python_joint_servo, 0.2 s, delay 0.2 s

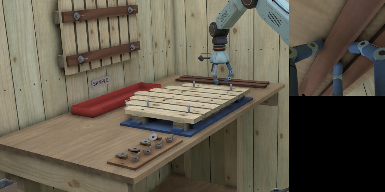R joints 39 41 74 9 57 53, 449 -380 16, 0 1 -100, -12 -99 -1, 46, tips 0 -34 146, 24 17 145, -24 17 145. Torso joints 167. Base. Camera -215 1596 467, 47 -85 -24, -88 -47 -6
arm.servo_j([0.684, 0.714, 1.292, 0.149, 0.996, 0.932])
arm.gripper.move(0.046)
arm.move_thumb(0.000, -0.034, 0.146)
arm.move_index(0.024, 0.017, 0.145)
arm.move_middle(-0.024, 0.017, 0.145)
torso.move(0.167)
base.move(0.000, 0.000, 0.000)

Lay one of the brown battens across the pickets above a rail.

arm.servo_j([0.682, 0.633, 1.273, 0.140, 1.094, 0.925])
arm.gripper.move(0.031)
arm.move_thumb(0.000, -0.023, 0.143)
arm.move_index(0.022, 0.008, 0.143)
arm.move_middle(-0.021, 0.008, 0.143)
